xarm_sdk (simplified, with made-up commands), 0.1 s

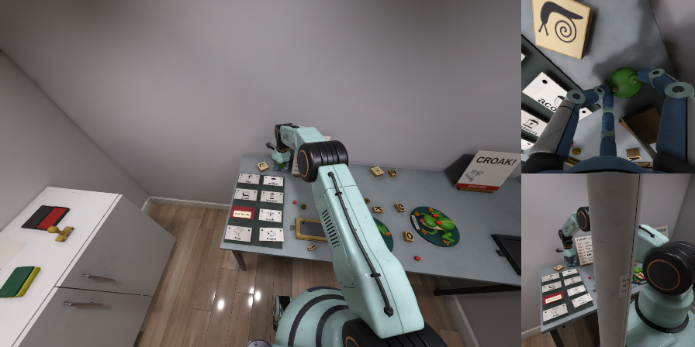R 656 181 24, 1 0 -100, 40 -92 1, 30, tips 0 -6 147, 48 27 147, -8 4 147. Base. Camera 42 218 768, 61 7 -79, 11 -99 0
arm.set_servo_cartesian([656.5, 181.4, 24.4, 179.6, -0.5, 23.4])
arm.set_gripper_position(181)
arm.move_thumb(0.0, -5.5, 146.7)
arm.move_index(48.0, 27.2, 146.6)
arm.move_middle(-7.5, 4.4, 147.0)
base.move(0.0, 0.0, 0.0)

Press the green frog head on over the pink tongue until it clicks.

arm.set_servo_cartesian([656.5, 181.5, 24.2, 179.7, -0.5, 23.4])
arm.set_gripper_position(87)
arm.move_thumb(0.0, 2.6, 142.1)
arm.move_index(37.2, 21.4, 146.5)
arm.move_middle(2.5, -1.6, 141.1)
base.move(0.0, -0.1, 0.0)
